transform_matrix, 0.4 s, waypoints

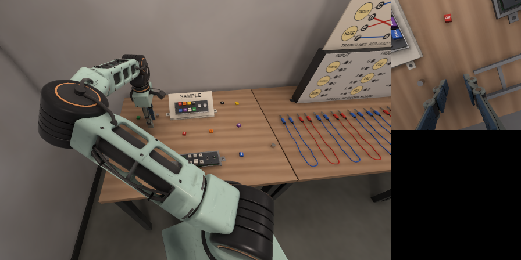R 578 120 84, 0 0 -100, -95 32 0, 38. Base. Camera -8 109 665, 61 -22 -77, -34 -94 0
matrix: -0.322 -0.947 -0.002 0.578 -0.947 0.322 -0.004 0.120 0.005 0.001 -1.000 0.084; gripper: 0.038
base: 0.000 0.000 0.000

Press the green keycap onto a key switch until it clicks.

matrix: -0.360 -0.933 0.019 0.696 -0.933 0.361 0.008 0.182 -0.014 -0.014 -1.000 0.062
